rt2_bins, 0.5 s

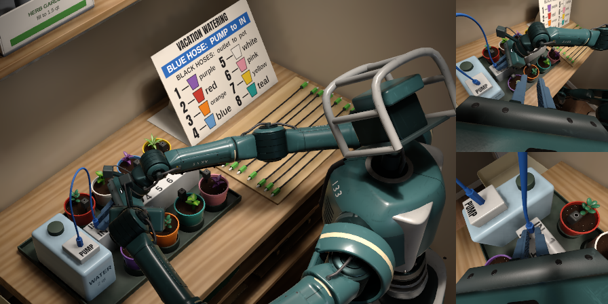R 675 160 106, 51 50 -70, 71 -70 2, 13. L 509 224 286, 26 -73 -63, -94 -34 0, 22. Base. Camera -51 1142 1488, 26 -67 -69, -93 -37 1

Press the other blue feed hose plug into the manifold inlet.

0 128 127 125 127 130 127 255 128 128 128 128 128 128 205 128 128 128
